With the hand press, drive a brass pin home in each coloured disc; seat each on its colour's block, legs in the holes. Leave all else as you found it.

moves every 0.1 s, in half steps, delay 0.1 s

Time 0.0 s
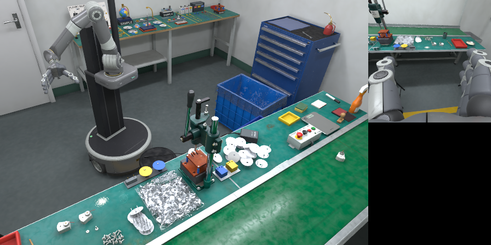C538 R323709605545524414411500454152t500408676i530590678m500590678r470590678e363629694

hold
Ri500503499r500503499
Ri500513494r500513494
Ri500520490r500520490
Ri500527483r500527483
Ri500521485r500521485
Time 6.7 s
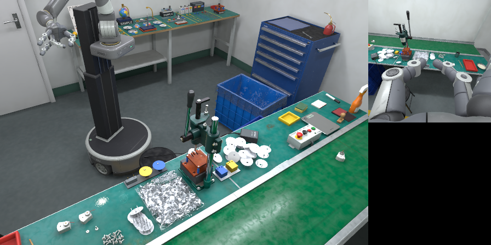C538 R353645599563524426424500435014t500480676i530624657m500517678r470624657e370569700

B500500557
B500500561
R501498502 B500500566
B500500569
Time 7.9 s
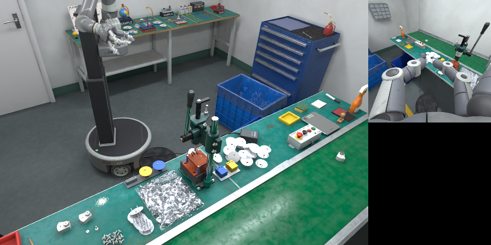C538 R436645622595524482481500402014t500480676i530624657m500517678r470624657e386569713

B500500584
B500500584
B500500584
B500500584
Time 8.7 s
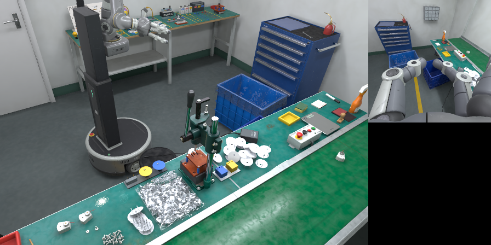C538 R478645673592524531532500405014t500480676i530624657m500517678r470624657e390569727

B500500575
B500500573
B500500570
B500500566
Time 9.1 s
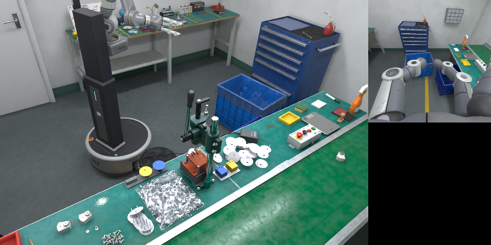C538 R488645701582524551553500415014t500480676i530624657m500517678r470624657e390569734

B500500563
R498500499 B500500560
B500500556
B500500552
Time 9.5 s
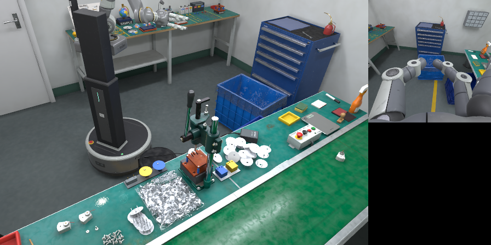C538 R491645725571524566568500427014t500480676i530624657m500517678r470624657e389569739

B500500547
B500500543
B500500538
B500500534
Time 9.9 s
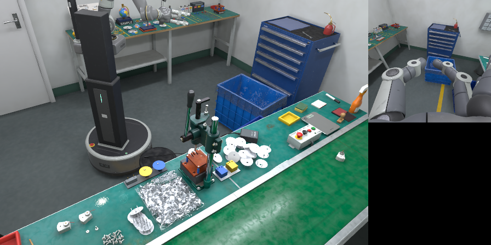C538 R490645743562524575577500437014t500480676i530624657m500517678r470624657e387569743

B500500528
R501500498 B500500523
B500500518
B500500514
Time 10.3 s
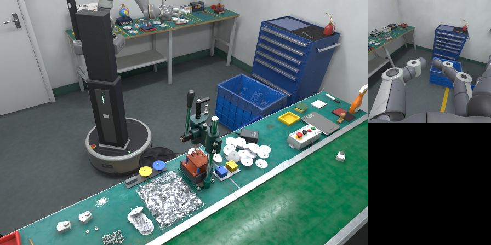C538 R489645752556524579582500443014t500480676i530624657m500517678r470624657e386569745

B500500508
hold
B495500493
B486500480
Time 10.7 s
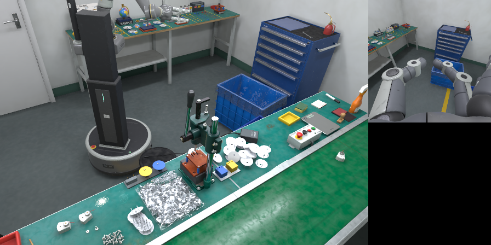C538 R488645753555525580582500443014t500480676i530624657m500517678r470624657e386569744

R500498494 B477501467
B469501456
R498498494 B462502447
B456502438
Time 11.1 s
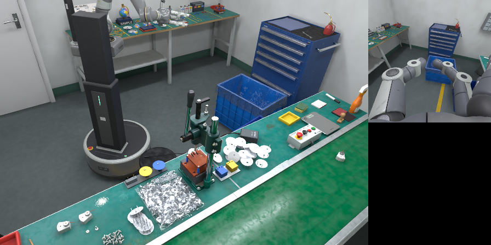C538 R488645723565525572574500433014t500480676i530624657m500517678r470624657e385569728

B452503433
R499500496 B449503429
B447504427
B447504426
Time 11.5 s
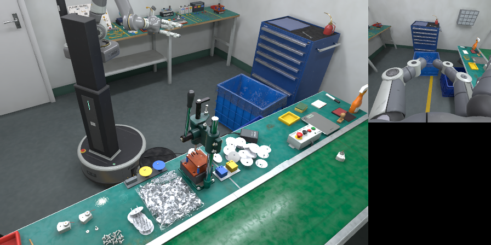C538 R477645673579525556558500418014t500480676i530624657m500517678r470624657e378569701

B449504430
B452503436
R499500504 B457503442
B464502449
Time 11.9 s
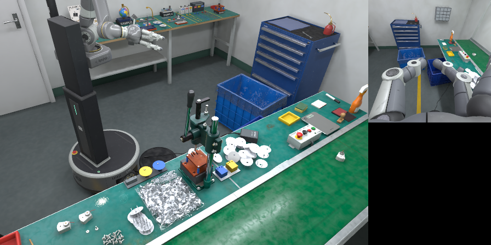C538 R457645629589524538540500408014t500480676i530624657m500517678r470624657e366569677

B471502460
R504500505 B478501471
B487501484
R504500505
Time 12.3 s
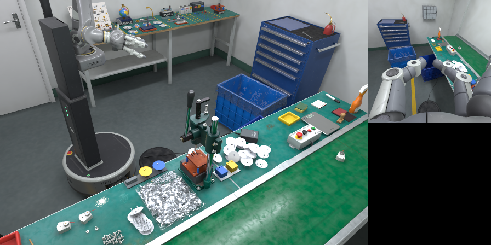C538 R445645611592524530531500405014t500480676i530625657m500517678r470625657e359569667

hold
hold
hold
hold
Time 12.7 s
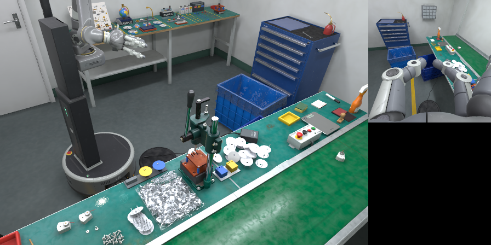C538 R445645612592524530531500405014t500480676i530625657m500517678r470625657e359569667

hold
hold
B500500500
R499502498501500502500
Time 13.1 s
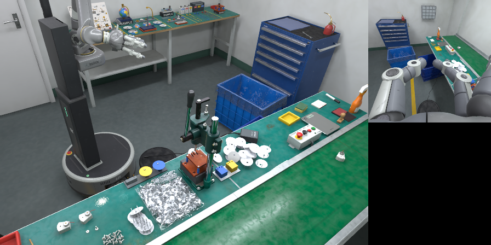C538 R445645612592524530531500405014t500480676i530625657m500517678r470625657e359569667

R501510498501500504500
R503518495500502508500
R506526492502504512500
R505534490502504514500
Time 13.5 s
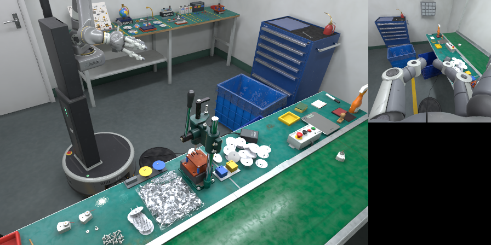C538 R446648610591530529529503404014t500480676i530625657m500517678r470625657e361570667

R504544486503504518500e519506492
R505552482502506522500e518506490
R504558478503508524500e522506491
R503564476504510526500e526508490
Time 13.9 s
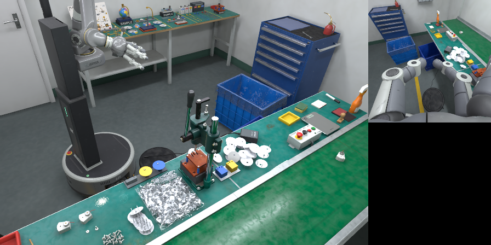C538 R447660606587543526524510403014t500480676i530625657m500517678r470625657e366571665

R500572471503512530500e529510491
R499576467501514533500e533512490
R495580462501518533500e534514488
R492584459501520533500e535516485
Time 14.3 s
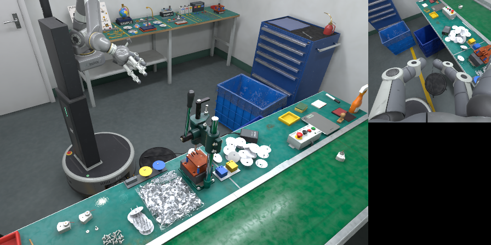C538 R446678599576562519511517402014t500480676i530625657m500517678r470625657e374574661

R488586453500522535500e537520485
R485588448498524536500e539522484
R482588445496526535500e540524482
R478588440495530533500e540526480
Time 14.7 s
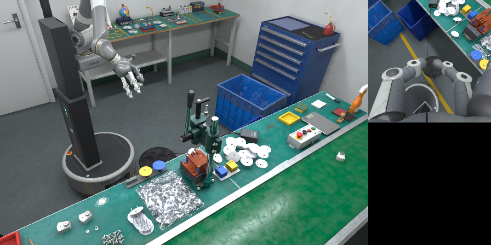C538 R442698587560580507489518402014t500480676i530625657m500517678r470625657e383580657

R475586437493532531500e541528477
R474584435490532530500e541532475
R474582435488532529500e540536473
R472580433487534527500e540538473
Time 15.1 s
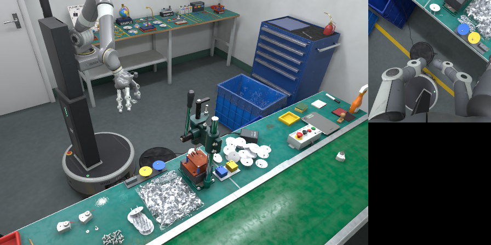C538 R436718572540591491463507408014t500480676i530625657m500517678r470625657e393587650

R471576431484536524500e540540472
R474572433483534520500e537544470
R476568432479534515500e535546469
R479566435478532511500e533548469
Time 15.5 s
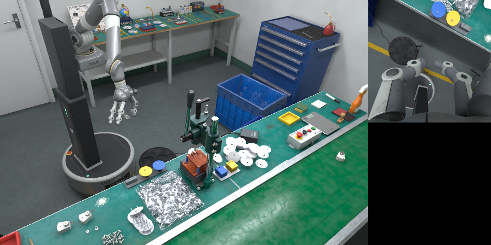C538 R429734557521594472440490421014t500480676i530625657m500517678r470625657e401597642

R480562439478532509500e528548469
R485558442476530505500e526550467
R488556445477528501500e523552466
R489554449477526499500e519552467
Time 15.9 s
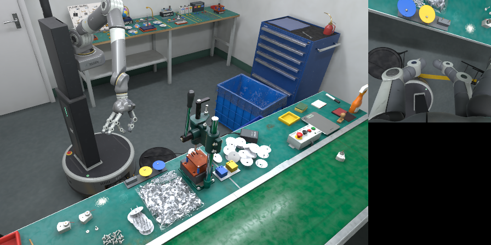C538 R425748543508589455424476439014t500480676i530625657m500517678r470625657e407609635

R493550454475526495500e515550466
R496546459477524492500e514550469
R499544463478520490500e509550468
R499544467480518487500e505548467
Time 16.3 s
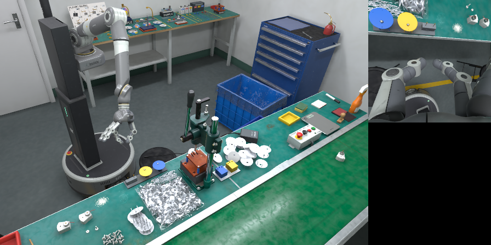C538 R423758533502580440414471459014t500480676i530625657m500517678r470625657e410621628

R502540472479516485500e504546470
R504536478481516485500e504546472
R505534482483514484500e503544476
R504532484485512484500e501544477
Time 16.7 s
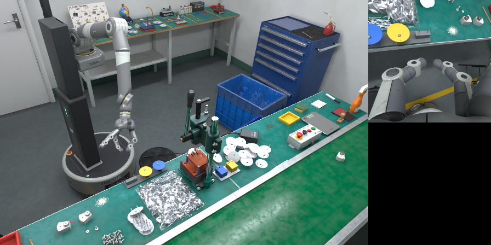C538 R424767527502570429406477474014t500480676i530625657m500517678r470625657e412631622

R505528488485510484500
R503526491487508485500
R504524493490506486500
R505520494490506486500
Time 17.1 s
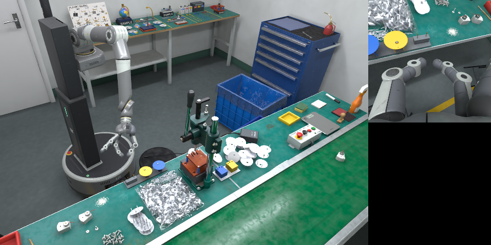C538 R425773525505562422403485482014t500480676i530625657m500517678r470625657e411639618

R503518497492506488500
R504514499493504490500
R504510499493504492500
R504508499496502493500
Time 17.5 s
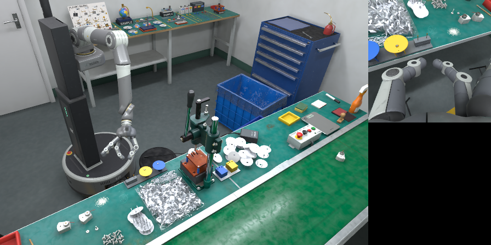C538 R426776524507557418401493487014t500480676i530625657m500517678r470625657e411645616

R502508501498500494500
R500504500499500496500
hold
hold
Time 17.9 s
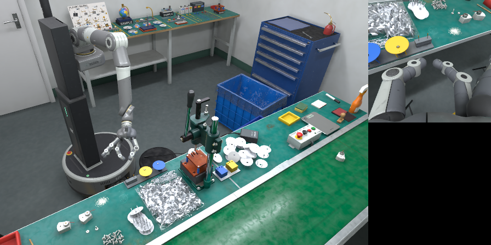C538 R426777524508556418401495487014t500480676i530625657m500517678r470625657e411646615

R503500495498502501500
R507502488496502499500
R517504478496502499500
R522506468494502500500
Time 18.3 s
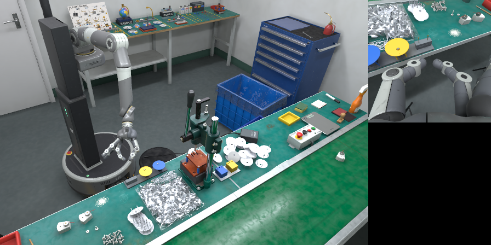C538 R428777521507554416401495489014t500480676i530625657m500517678r470625657e412649616

R531508455491502498500
R535512450489502497500
R535510448489502497500
R532508455489502499500
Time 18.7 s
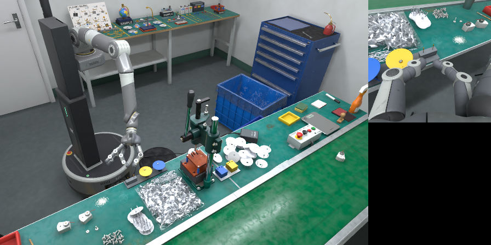C538 R435779510506548412400496491014t500480676i530625657m500517678r470625657e413660615

R524504468491502498500
R513504481
R503500491498500499500
hold
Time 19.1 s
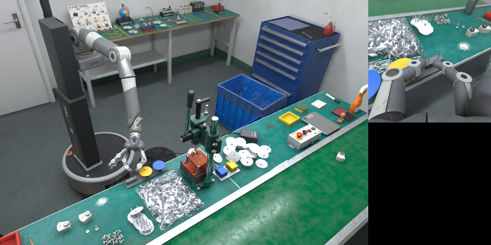C538 R439780505505544410400496492014t500480676i530625657m500517678r470625657e413666615

R500500500
hold
Rt500501500
R499500498t500504499i500497502m500496499r500497502
R501502496t500502500i500501500m500498500r500501500
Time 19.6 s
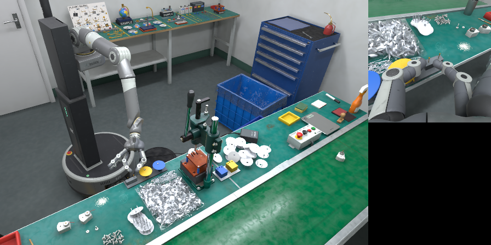C538 R439780504506544410400496492012t500481676i530624658m500517678r470624658e413667615

R502504493t500503499i500499501m500496499r500499501
R501506489t500501500i500502499m500501500r500502499
R500510485t500499500m500500501
R501512483t500499500
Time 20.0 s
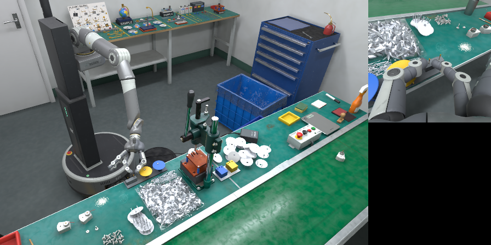C538 R439782502506544410400496492008t500483676i530625657m500515678r470625657e412670614

R501510483
R502510485
R499508490
R500504494
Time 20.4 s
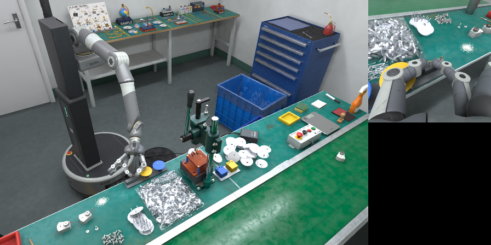C538 R439784499505544410400496492009t500482676i530625657m500515678r470625657e410674613

hold
hold
Rt500504500m500495499
Rm500494499
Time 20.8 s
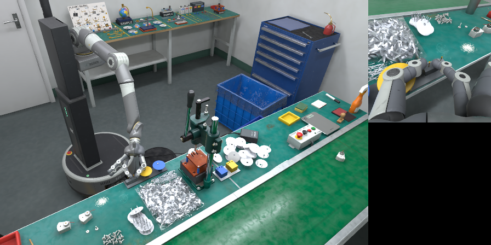C538 R439784498506544410400496492007t500483676i530625657m500514678r470625657e410674613

Rt500505500
Rt500505500m500496500
Rt500501500m500499500
Rt500501499i500498502m500496498r500498502
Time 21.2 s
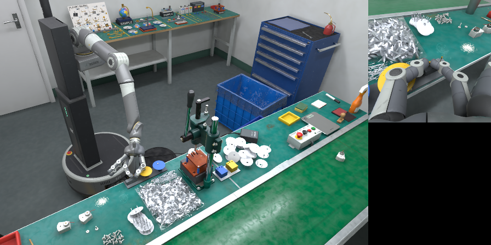C538 R439784498506544410400496492000t500487676i530625657m500510678r470625657e410674613

Ri500495504r500495504
Rt500504499i500494505m500494498r500494505
Ri500495504m500495499r500495504
Ri500494505r500494505
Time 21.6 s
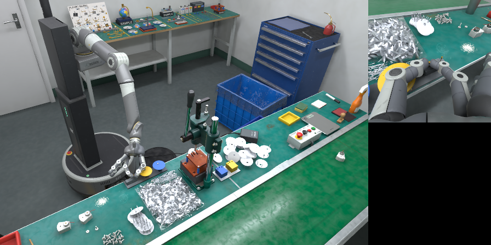C538 R439784498506544410400496492000t500487676i530619662m500509678r470619662e410674613

Ri500494504r500494504
hold
hold
R500492500i500497502r500497502
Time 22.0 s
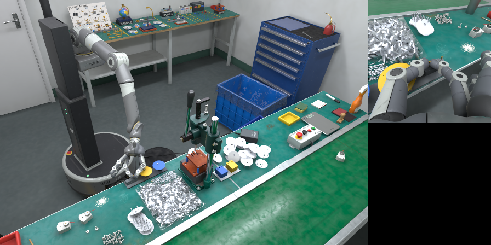C538 R439784498506544410400496492000t500487676i530613666m500510678r470613666e410674613

R500484500
R500480500
R500480500
R500480500
